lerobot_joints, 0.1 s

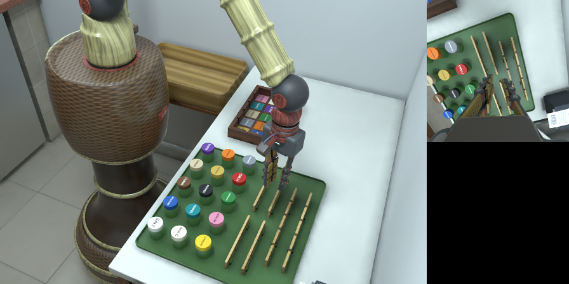R joints 21 37 23 77 0 43 -93, 651 -240 894, -1 1 -100, 94 -33 -1, 24. Torso joints 262. Camera 763 -1011 1702, -26 70 -66, 94 35 0
{"j1.pos": 21.3, "j2.pos": 36.9, "j3.pos": 23.0, "j4.pos": 76.9, "j5.pos": 0.5, "j6.pos": 43.3, "j7.pos": -92.6, "grip.pos": 18, "t1.pos": 261.6}

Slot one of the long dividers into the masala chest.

{"j1.pos": 22.0, "j2.pos": 41.3, "j3.pos": 22.1, "j4.pos": 72.6, "j5.pos": 0.5, "j6.pos": 43.5, "j7.pos": -102.7, "grip.pos": 18, "t1.pos": 261.6}
